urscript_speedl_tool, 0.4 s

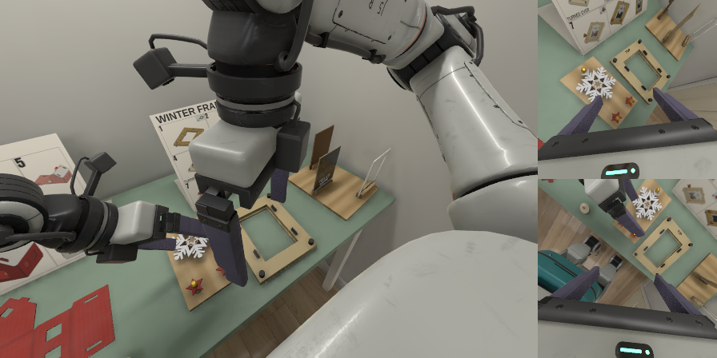R -11 237 167, 0 100 0, 38 0 93, 128. L -154 366 230, 42 82 40, 90 -43 -7, 117. Base. Head -36 41. Camera 1299, 0 66 75, 100 0 0

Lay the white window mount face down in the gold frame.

speedl(in_tool([0.000, 0.000, 0.000, 0.00, 0.00, 0.00]), a=5) # right
rq_move(0) # right
speedl(in_tool([0.000, 0.000, 0.000, 0.00, 0.00, 0.00]), a=5) # left
rq_move(22) # left
set_base([0.007, 0.000, -0.138])
set_head([0.00, 0.00])
